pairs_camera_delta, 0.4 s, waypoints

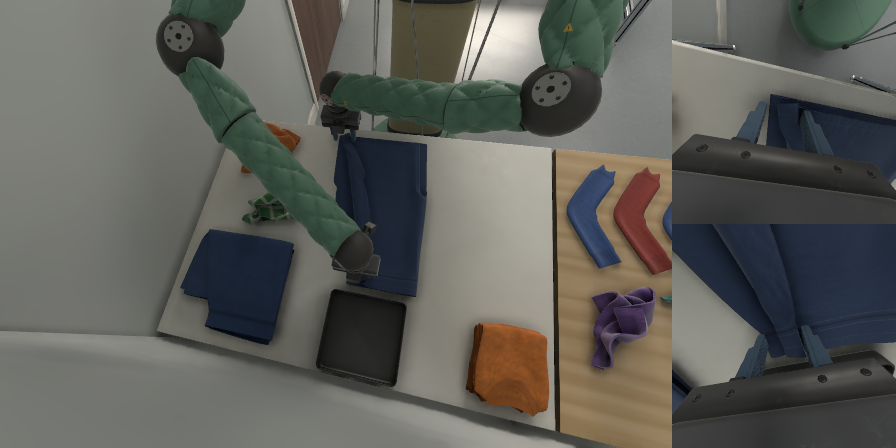R 62 129 867, 13 35 93, 97 16 -20, 48. L 28 -281 1028, 13 35 93, 97 16 -20, 48. Base. Camera 881, -13 -35 -93

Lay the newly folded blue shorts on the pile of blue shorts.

R: position x=-47 y=-8 z=+8 | L: position x=-46 y=-8 z=+8 rotation rx=-0.1 ry=-0.1 rz=+0.0 | base forward=+0 left=+0 turn_left=+0.0
